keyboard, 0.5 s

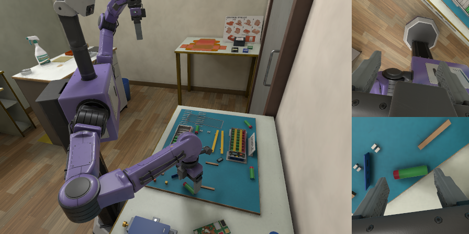R 20 662 460, 0 100 0, 67 0 -74, 74. L -198 229 1033, 0 100 0, 19 0 -98, 94. Base. Camera 723, -3 59 81, 100 5 0

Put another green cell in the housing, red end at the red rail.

R> f14
